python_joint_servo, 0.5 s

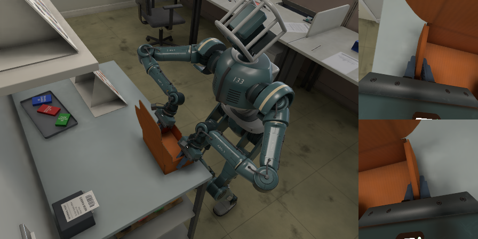R joints 87 37 -108 128 45 -82 104, 418 -118 24, 51 -4 -86, -8 -100 0, 9. L joints 59 39 -76 126 36 -89 75, 437 104 34, 53 -7 -84, -9 -100 2, 15. Torso joints 324. Base. Camera 877 647 983, -44 -57 -70, -82 56 7
right.servo_j([1.524, 0.642, -1.892, 2.229, 0.784, -1.424, 1.819])
right.gripper.move(0.009)
left.servo_j([1.026, 0.688, -1.326, 2.204, 0.625, -1.557, 1.317])
left.gripper.move(0.015)
torso.move(0.324)
base.move(0.000, 0.000, 0.000)

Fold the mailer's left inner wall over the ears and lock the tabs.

right.servo_j([1.516, 0.649, -1.909, 2.237, 0.737, -1.429, 1.835])
right.gripper.move(0.008)
left.servo_j([1.030, 0.668, -1.334, 2.190, 0.613, -1.581, 1.320])
left.gripper.move(0.008)
